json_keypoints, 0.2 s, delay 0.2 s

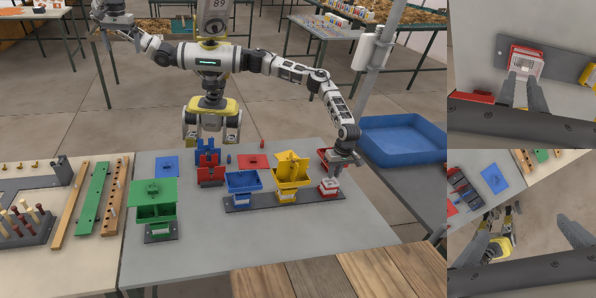R 301 -300 1317, 0 0 -100, 0 -100 0, 110. L 447 575 907, 0 0 -100, 29 -96 0, 19. Base. Camera 1296 199 1651, -79 -8 -61, -12 99 3
{"right": {"points": [301.2, -300.0, 1436.7, 301.4, -235.0, 1316.7, 301.3, -365.0, 1316.7]}, "left": {"points": [446.3, 575.4, 1027.3, 452.3, 556.6, 907.3, 441.2, 594.0, 907.2]}, "base": [0.0, 0.0, 0.000]}

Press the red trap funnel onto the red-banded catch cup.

{"right": {"points": [300.9, -299.7, 1436.9, 301.2, -234.8, 1316.8, 301.0, -364.8, 1316.9]}, "left": {"points": [377.1, 592.0, 1071.0, 383.3, 573.4, 951.1, 371.9, 610.7, 951.0]}, "base": [-0.2, 0.0, 0.000]}
